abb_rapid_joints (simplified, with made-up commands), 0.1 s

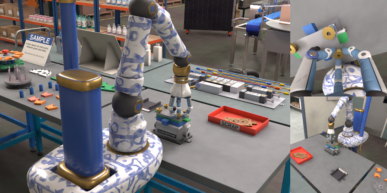R joints 1 8 -4 132 1 40 136, 375 -21 132, 0 0 -100, -77 -63 0, 21, tips 0 -17 146, 15 10 146, -17 9 147. Torso joints 578. Base. Camera -877 -813 784, 73 58 -36, 62 -79 1
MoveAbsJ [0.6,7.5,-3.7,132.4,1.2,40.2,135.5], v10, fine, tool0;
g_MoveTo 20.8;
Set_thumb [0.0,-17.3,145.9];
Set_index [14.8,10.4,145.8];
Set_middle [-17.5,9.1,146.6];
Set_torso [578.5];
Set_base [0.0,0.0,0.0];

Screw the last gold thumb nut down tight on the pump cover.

MoveAbsJ [1.3,7.5,-2.8,132.4,0.7,40.1,126.7], v40, fine, tool0;
g_MoveTo 22.5;
Set_thumb [0.0,-19.8,145.8];
Set_index [15.5,10.3,145.5];
Set_middle [-17.6,8.6,146.2];
Set_base [-0.2,0.0,0.0];
